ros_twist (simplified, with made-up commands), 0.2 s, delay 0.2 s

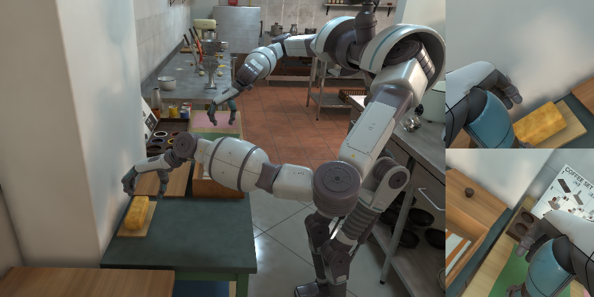R 513 -329 180, -1 1 -100, 99 -12 -1, 52, tips 21 22 153, 30 94 154, 6 94 154. L 854 141 111, 20 -7 -98, -96 18 -21, 75, tips 21 -10 153, 30 -106 155, 6 -106 154. Camera 755 1120 727, -15 -89 -43, -99 16 2

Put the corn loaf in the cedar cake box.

right_twist: {linear: {x: 0.000, y: 0.000, z: -0.004}, angular: {x: 0.00, y: 0.00, z: 0.00}}
right_gripper: {position: 0.052}
right_thumb: {thumb_x: 0.000, thumb_y: 0.000, thumb_z: 0.000}
right_index: {index_x: 0.000, index_y: 0.000, index_z: 0.000}
right_middle: {middle_x: 0.000, middle_y: 0.000, middle_z: 0.000}
left_twist: {linear: {x: 0.002, y: -0.003, z: 0.000}, angular: {x: -0.02, y: -0.03, z: 0.04}}
left_gripper: {position: 0.076}
left_thumb: {thumb_x: 0.000, thumb_y: 0.000, thumb_z: 0.000}
left_index: {index_x: 0.000, index_y: 0.000, index_z: 0.000}
left_middle: {middle_x: 0.000, middle_y: 0.000, middle_z: 0.000}
